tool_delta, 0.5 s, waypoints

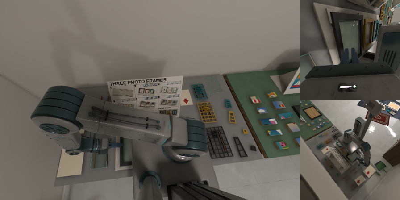R -173 742 102, 76 64 9, 64 -77 6, 9. Base. Head -6 62. Camera 797, 0 88 47, 100 0 0

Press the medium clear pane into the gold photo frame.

R501532465500500500501 B500500500
